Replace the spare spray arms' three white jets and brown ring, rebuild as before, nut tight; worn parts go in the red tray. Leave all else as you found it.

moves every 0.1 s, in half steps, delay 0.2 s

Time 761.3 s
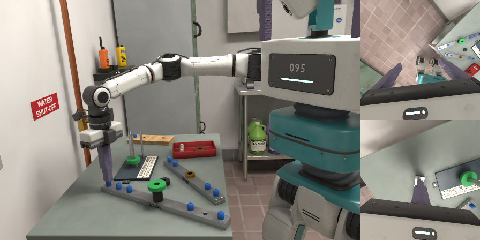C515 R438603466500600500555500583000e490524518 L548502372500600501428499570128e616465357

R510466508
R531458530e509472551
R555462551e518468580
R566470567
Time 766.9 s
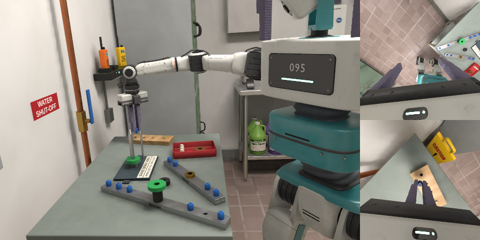C515 R447597574499600500581500559016e522525573 L548502372500600501428499570128e616465357

R557478407498494498500
R557482407497494497500
R555486406499494496500
R552488404500492498500
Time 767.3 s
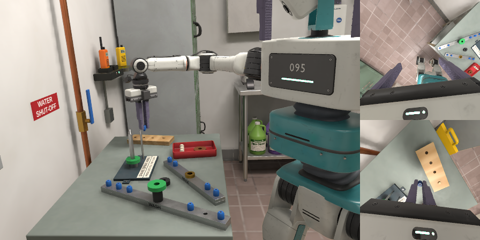C515 R459590555498600501578501562016e532527578 L548502372500600501428500570128e616465357

R552488402498492498500
R552490402497494497500
R550492401497494497500
R547494399498494498500
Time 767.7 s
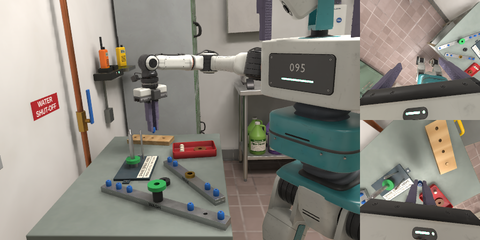C515 R471587535498600501575501566016e532527579 L548502372500600501428500570128e616465357

R545494400500494498500
R543496400500492498500e449478466 Le502500500
R541496401498492498500
R541494399498494498500
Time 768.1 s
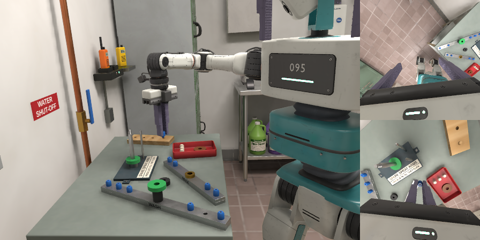C515 R481585513499600501572500569016e524525574 L548502372500600501428500570128e616465357

R541498399498494498500
R537500398498494498500
R535500398500494500500e439466419
R535502398500492500500e443466410
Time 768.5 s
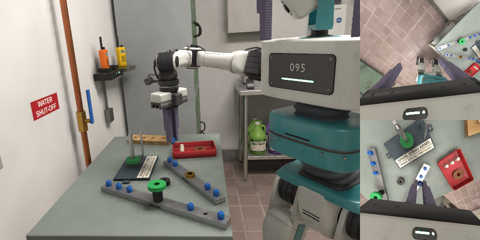C515 R490584491500600501568500573016e511519563 L548502372500600501428500570128e616464357

R532502396498492498500e450474407
R530504397498494498500e457482401
R528506397498494500500e465486397
R528508395498494500500e472490394
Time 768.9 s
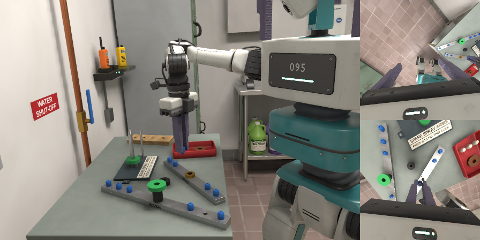C515 R498585468500600501564499577016e499512543 L548502372500600501428500570128e616464357

R525508394498494500500e480494392
R523512394498494500500e488500392
R522518397498492500500e495506397
R519524401498492500500e502512401
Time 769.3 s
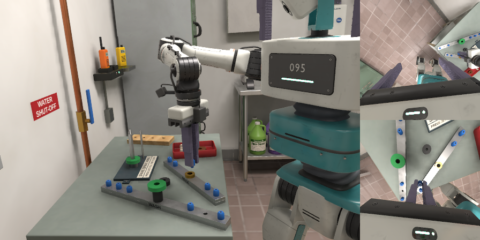C515 R504586445500600501561499580016e492510518 L548502372500600501428500570128e616464357

R517530410498494500500e507518412
R510534436498496500500e507520439
R502532465e505516466
R499524486498498500500
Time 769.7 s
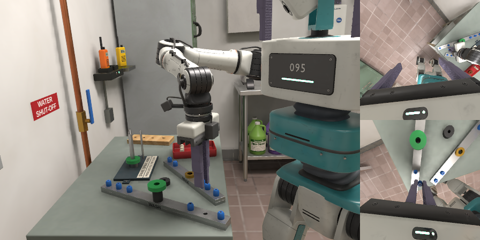C515 R509591423500600501556499583016e492512495 L548502372500600501428500570128e616464357

R499512496
R500506502
hold
hold
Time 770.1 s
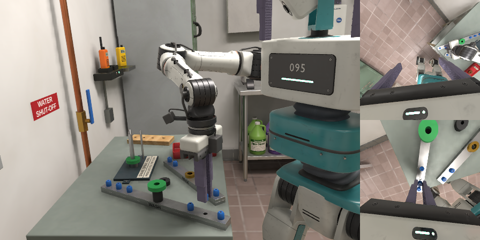C515 R510597418500600500555500583016e493515490 L548502372500600501428499570128e616465357

hold
hold
R498514500
R498528500
R498534500
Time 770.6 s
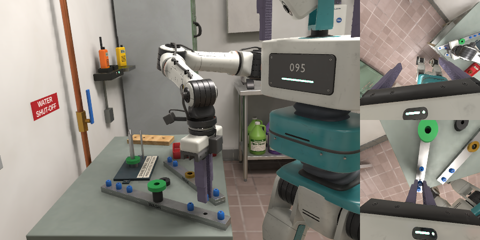C515 R510597419500600500555500583016e493515490 L548502372500600501428499570128e616465357

R498532500
R500526502
R500520500
R500520500
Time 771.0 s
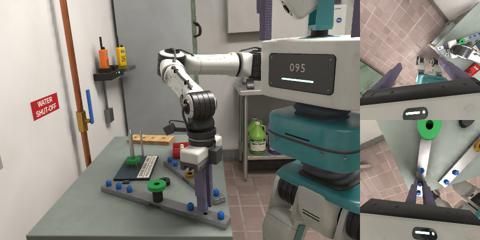C515 R509604419500600500555500583016e493519490 L548502372500600501428499570128e616465357

R500530500
R500540502
R500544502
R498540502
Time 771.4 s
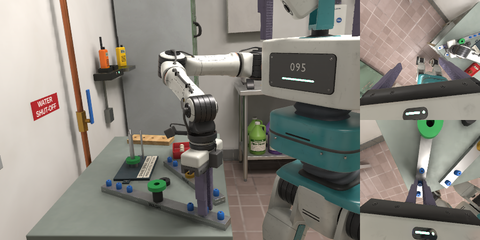C515 R509606418500600500555501583016e493520489 L549502372500600501428499570128e616464357

R497530505
R497520503
R497508503
R497506503
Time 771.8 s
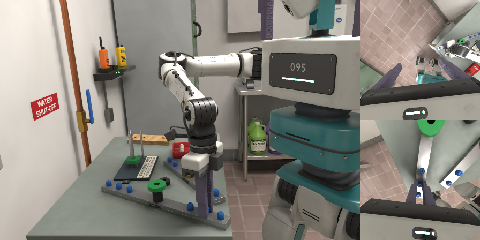C515 R510608418500600500555500583016e493522489 L549502372500600501428499570128e616464357

hold
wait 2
R497504503
R497502503500500500512e500490502
Re500490502
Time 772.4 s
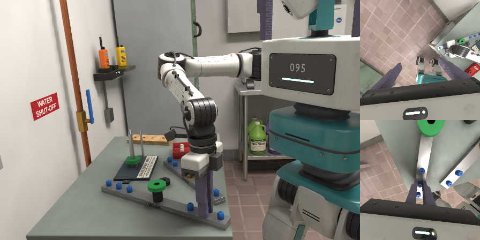C515 R510608418500600500555500583016e493522489 L548502372500600501428499570128e616465357

R498502502
hold
hold
hold
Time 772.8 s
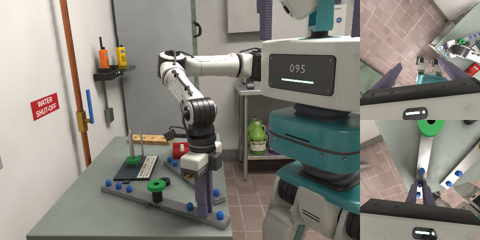C515 R509608419500600500555500583016e493520489 L548502372500600501428499570128e616465357

hold
hold
R500486500
R500472500
R500464500
